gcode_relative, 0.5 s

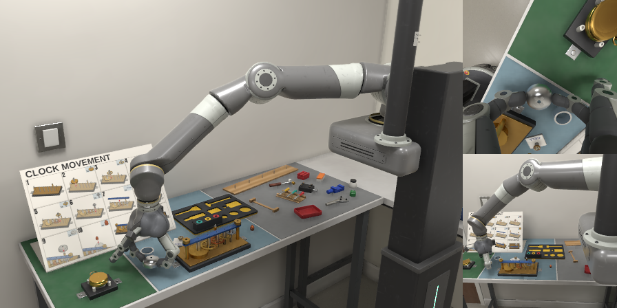R 314 675 892, 2 2 -100, 84 54 3, 43, tips 0 -35 157, 30 108 170, 0 31 160, -30 110 169. Camera -691 1082 1599, 78 -53 -34, -56 -83 0

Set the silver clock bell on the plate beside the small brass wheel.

G91 G1 X17.9 Y-24.6 Z47.2 A0.0 B0.1 C-12.1 S27.8
M100 (ring) 0.0 -2.7 1.8
